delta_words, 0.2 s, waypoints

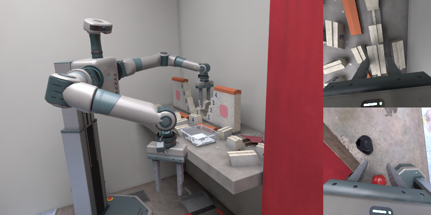R -5 493 769, 0 100 0, -93 0 36, 67. L 294 453 1817, -1 100 -1, 91 1 41, 49. Base. Camera 592, -2 25 97, 100 6 0

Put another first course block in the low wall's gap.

R left 1 tipaway 0 L right 6 up 1 away 1 tipaway 0 close 10 B500500500
